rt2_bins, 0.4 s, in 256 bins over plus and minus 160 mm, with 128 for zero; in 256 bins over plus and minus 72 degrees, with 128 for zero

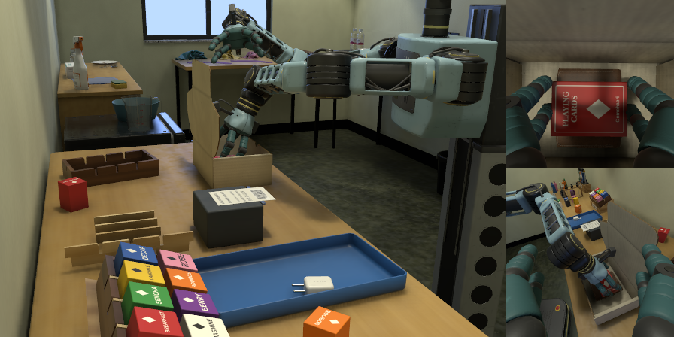R 544 -141 1111, -3 95 -31, 99 -2 -13, 112, tips 19 -66 131, 19 66 131, -19 66 131, -19 -66 131. L 579 2 848, 44 14 -88, 31 -95 0, 83, tips 19 50 131, 19 -49 131, -19 -51 131, -19 51 131. Base. Camera 518 1326 1234, -1 -95 -30, -100 1 1

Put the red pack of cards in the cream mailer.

0 128 128 128 128 128 128 0 128 128 128 128 128 128 128 128 128 128 128 128 128 128 128 128 128 128 0 128 141 129 128 115 128 128 110 133 128 145 132 128 128 128
